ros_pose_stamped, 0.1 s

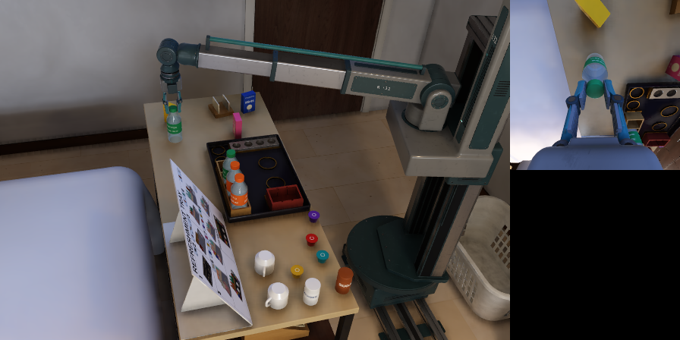R 960 -44 144, 0 0 -100, -97 -24 0, 28. Base. Camera 703 1532 1225, -3 -75 -66, -100 0 4
pose: {position: {x: 0.9596, y: -0.0443, z: 0.1444}, orientation: {x: -0.788, y: 0.616, z: 0.001, w: 0.000}}
gripper: {position: 0.0285}
base: {forward: 0.0000, left: 0.0000, turn_left: 0.000}

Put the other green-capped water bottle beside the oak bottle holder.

pose: {position: {x: 0.9567, y: -0.0417, z: 0.1599}, orientation: {x: -0.788, y: 0.616, z: 0.001, w: 0.000}}
gripper: {position: 0.0226}
